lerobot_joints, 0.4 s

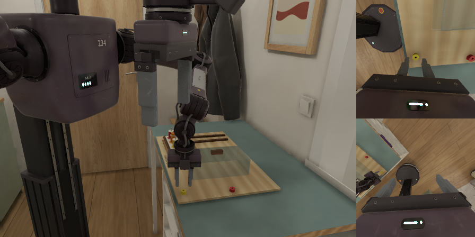R joints -31 146 51 100 -84 45 141, 466 -214 450, 0 0 -100, 0 -100 0, 110. L joints 73 42 -104 113 -71 -22 95, 353 143 58, 0 0 -100, 91 42 0, 33. Torso joints 834. Base. Camera 623 -545 559, -37 87 -34, 92 40 1
{"right_j1.pos": -30.8, "right_j2.pos": 146.2, "right_j3.pos": 50.9, "right_j4.pos": 99.6, "right_j5.pos": -83.9, "right_j6.pos": 45.3, "right_j7.pos": 141.3, "right_grip.pos": 100, "left_j1.pos": 72.8, "left_j2.pos": 41.9, "left_j3.pos": -103.9, "left_j4.pos": 113.5, "left_j5.pos": -71.5, "left_j6.pos": -21.9, "left_j7.pos": 94.8, "left_grip.pos": 30, "t1.pos": 834.2, "forward.pos": 0.0, "left.pos": 0.0, "turn_left.pos": 0.0}

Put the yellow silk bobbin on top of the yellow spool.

{"right_j1.pos": -30.8, "right_j2.pos": 146.2, "right_j3.pos": 50.8, "right_j4.pos": 99.5, "right_j5.pos": -83.9, "right_j6.pos": 45.3, "right_j7.pos": 141.2, "right_grip.pos": 100, "left_j1.pos": 72.6, "left_j2.pos": 41.6, "left_j3.pos": -103.9, "left_j4.pos": 113.1, "left_j5.pos": -71.1, "left_j6.pos": -22.0, "left_j7.pos": 94.5, "left_grip.pos": 30, "t1.pos": 834.2, "forward.pos": 0.0, "left.pos": 0.0, "turn_left.pos": 0.0}
